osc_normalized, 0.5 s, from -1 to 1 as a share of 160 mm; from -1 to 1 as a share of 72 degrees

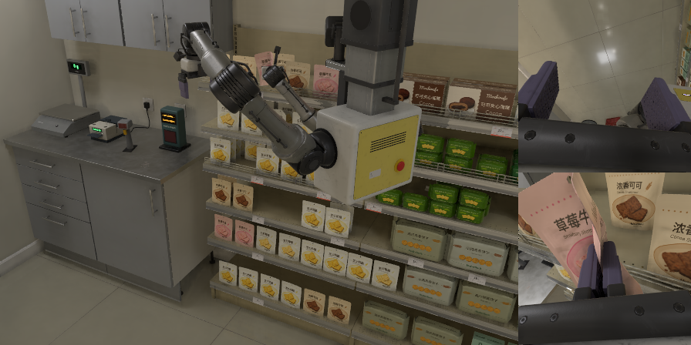R 717 -121 809, 85 -52 -10, -53 -85 0, 3. L 309 442 906, 0 0 -100, 0 -100 0, 94. Base. Camera -1048 1117 1342, 75 -50 -43, -55 -83 -1

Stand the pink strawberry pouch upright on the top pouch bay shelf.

[0.395, -0.344, -0.029, 0.000, 0.000, 0.000, 1.00, 0.000, 0.000, 0.000, 0.000, 0.000, 0.000, -1.00, 0.000, 0.000, 0.000]
